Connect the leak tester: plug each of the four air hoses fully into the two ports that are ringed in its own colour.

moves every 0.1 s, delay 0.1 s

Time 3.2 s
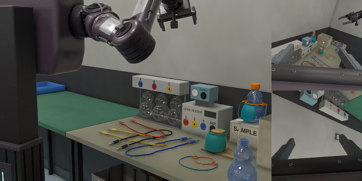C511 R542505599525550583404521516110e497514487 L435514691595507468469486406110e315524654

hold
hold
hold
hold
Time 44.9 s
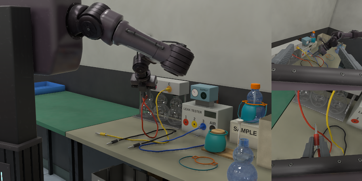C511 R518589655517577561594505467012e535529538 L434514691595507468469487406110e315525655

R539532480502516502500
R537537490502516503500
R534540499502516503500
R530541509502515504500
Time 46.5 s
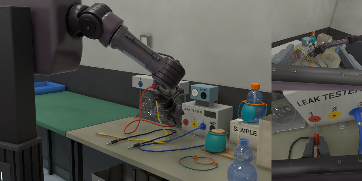C511 R551621661538577552566517427012e528545548 L434514691595507468469486406110e315525655

hold
R500499500
hold
hold
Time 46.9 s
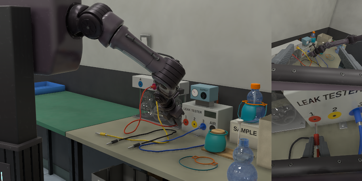C511 R551621661538577552566517427012e528545549 L434514691595507468469487406110e315525655

hold
hold
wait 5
R502500501500500501500
R505500504
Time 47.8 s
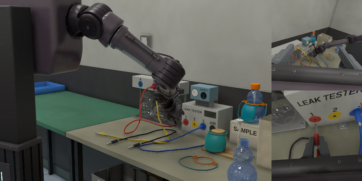C511 R552621661537577552566517427012e528545549 L434514691595507468469486406110e315525655

R507499507
R508499508
R509499509500499500500
R510500508
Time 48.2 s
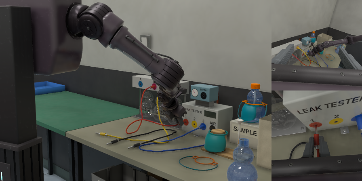C511 R555621665537577552566518427012e527546553 L434514691595507468469486406110e315525655

R511499509
R515499512
R516499513
R517499513
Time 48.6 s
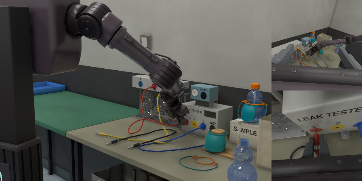C511 R557621666535578551567517428013e527546556 L433514690594507468469487406110e316525655

R518499514
R519499514
R515499512
hold
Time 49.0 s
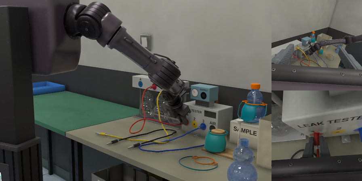C511 R559621668535579551567517428013e526547559 L433514691595507468469487406110e316525655

hold
R506499504
R501499499503501499518
R499499498
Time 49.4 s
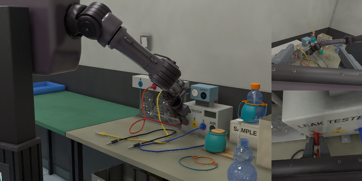C511 R559621668535578551567517427013e527547557 L434514692595507468469486406110e316525655

hold
hold
hold
hold
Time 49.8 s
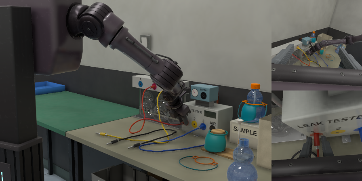C511 R559621668536577552567518428031e527547556 L434514691595507468469487406110e315525655

hold
hold
hold
hold
R496491493
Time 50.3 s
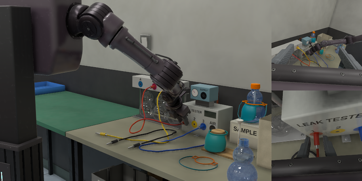C511 R559621668536577552566518427031e527547556 L434514691595507468469486406110e315525655

R492483487500501499500e506491488
R490480477497503499500
R488483467495505498510
R487486459494505498500
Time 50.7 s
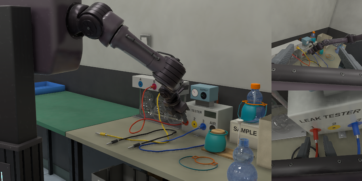C511 R556614661539578549564515425031e529542548 L434514691595507468469486406110e315524654

R487489454494503498500
R488493452496502498500
R489498451497502499500e507473471
R490501451498503499500e507469474
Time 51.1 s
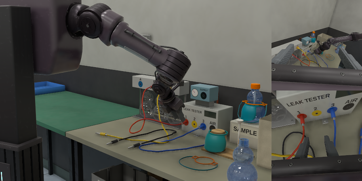C511 R550611641543580542561508421041e532532534 L434514691594507468469486406110e315524655

R491504451498504500500
R492506450498506500500
R494507452498508499500
R495509457497510499500
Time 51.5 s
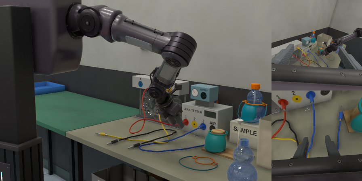C511 R547612619547581536555505417041e534518525 L434514691595507468469486406110e315525655

R497509464497511500500
R500508476497509499500
R501506486497506499500
R500504493
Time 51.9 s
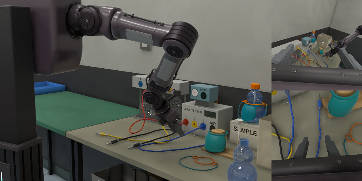C511 R546616606552581525543501410041e534516524 L434514691595507468469486406110e315525655

R500501497500501500500
hold
hold
hold
hold
